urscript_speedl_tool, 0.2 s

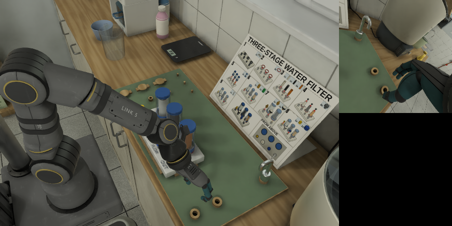R 72 703 380, 2 100 6, 75 2 -66, 46, tips 13 10 104, 18 69 105, 3 69 105. Base. Camera 822, 0 72 69, 100 1 0

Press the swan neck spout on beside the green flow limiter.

speedl(in_tool([0.204, 0.103, 0.075, 0.22, 0.94, -0.20]), a=5)
rq_move(109)
set_thumb([0.000, 0.000, 0.000])
set_index([0.000, 0.000, 0.000])
set_middle([0.000, 0.000, 0.000])
set_base([0.000, 0.000, 0.00])
